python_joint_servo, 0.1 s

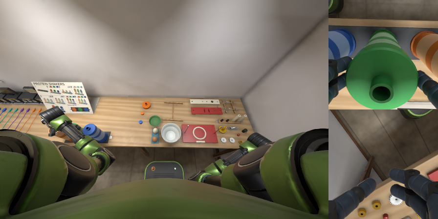R joints 59 -14 125 -34 -88 -126, 193 -518 165, 0 0 -100, 48 88 1, 16, tips 0 -17 145, 12 16 147, -12 16 147. L joints 52 13 100 -21 -79 -149, 366 646 195, 0 0 -100, 8 100 0, 75, tips 0 46 145, 12 -46 147, -12 -47 147. Torso joints 784. Base. Camera 98 1 924, 51 0 -86, 0 -100 0
right.servo_j([1.022, -0.249, 2.180, -0.585, -1.543, -2.193])
right.gripper.move(0.016)
right.move_thumb(0.000, -0.017, 0.145)
right.move_index(0.012, 0.016, 0.147)
right.move_middle(-0.012, 0.016, 0.147)
left.servo_j([0.903, 0.227, 1.747, -0.369, -1.376, -2.599])
left.gripper.move(0.075)
left.move_thumb(0.000, 0.046, 0.145)
left.move_index(0.012, -0.046, 0.147)
left.move_middle(-0.012, -0.047, 0.147)
torso.move(0.784)
base.move(0.000, 0.000, 0.000)

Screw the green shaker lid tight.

right.move_thumb(0.000, -0.018, 0.146)
left.servo_j([0.906, 0.226, 1.749, -0.350, -1.369, -2.623])
left.gripper.move(0.061)
left.move_thumb(0.000, 0.037, 0.144)
left.move_index(0.012, -0.039, 0.146)
left.move_middle(-0.012, -0.039, 0.146)
